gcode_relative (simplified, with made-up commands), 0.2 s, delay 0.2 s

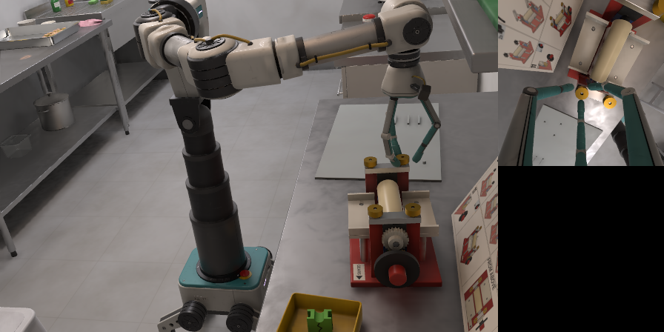R 609 -408 174, -1 0 -100, -100 8 1, 34, tips 0 -23 200, 21 12 200, -21 12 200. Base. Camera 590 -1459 727, -26 85 -46, 97 22 -13

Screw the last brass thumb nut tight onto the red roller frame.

G91 G1 X0.0 Y0.3 Z0.3 A0.0 B0.0 C23.7 S34.6
